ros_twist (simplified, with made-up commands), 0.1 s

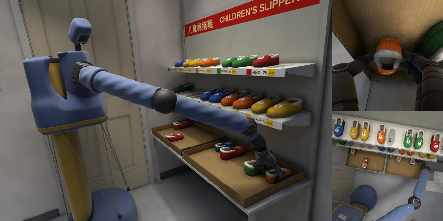R 988 -759 50, 49 3 -87, -7 100 -1, 68, tips 0 -46 176, 15 44 178, -15 44 178. Base. Camera 171 -1548 729, 27 93 -26, 95 -31 -9

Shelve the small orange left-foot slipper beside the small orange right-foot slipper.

twist: {linear: {x: 0.000, y: 0.000, z: 0.000}, angular: {x: 0.00, y: 0.00, z: 0.00}}
gripper: {position: 0.068}
thumb: {thumb_x: 0.000, thumb_y: 0.000, thumb_z: 0.000}
index: {index_x: 0.000, index_y: 0.000, index_z: 0.000}
middle: {middle_x: 0.000, middle_y: 0.000, middle_z: 0.000}
cmd_vel: {linear: {x: 0.000, y: 0.000}, angular: {z: 0.00}}
